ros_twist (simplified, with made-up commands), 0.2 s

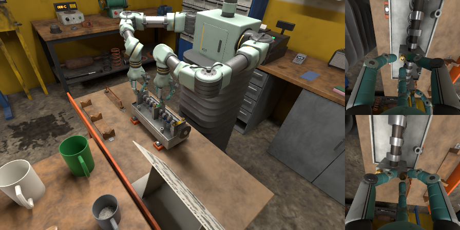R 444 -198 180, 0 0 -100, 94 -34 0, 27, tips 0 -22 147, 18 11 147, -19 10 147. L 391 -30 201, -1 1 -100, 83 56 0, 32, tips 0 26 147, 20 -12 147, -20 -12 147. Base. Camera 885 609 780, -50 -57 -65, -77 63 5

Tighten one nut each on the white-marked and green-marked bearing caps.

right_twist: {linear: {x: 0.000, y: 0.000, z: 0.000}, angular: {x: 0.00, y: 0.00, z: 0.00}}
right_gripper: {position: 0.028}
right_thumb: {thumb_x: 0.000, thumb_y: 0.000, thumb_z: 0.000}
right_index: {index_x: 0.000, index_y: 0.000, index_z: 0.000}
right_middle: {middle_x: 0.000, middle_y: 0.000, middle_z: 0.000}
left_twist: {linear: {x: 0.000, y: -0.005, z: -0.005}, angular: {x: 0.00, y: 0.00, z: 0.00}}
left_gripper: {position: 0.017}
left_thumb: {thumb_x: 0.000, thumb_y: -0.018, thumb_z: -0.008}
left_index: {index_x: -0.024, index_y: 0.015, index_z: -0.012}
left_middle: {middle_x: 0.025, middle_y: 0.013, middle_z: -0.012}
cmd_vel: {linear: {x: 0.000, y: 0.000}, angular: {z: 0.00}}
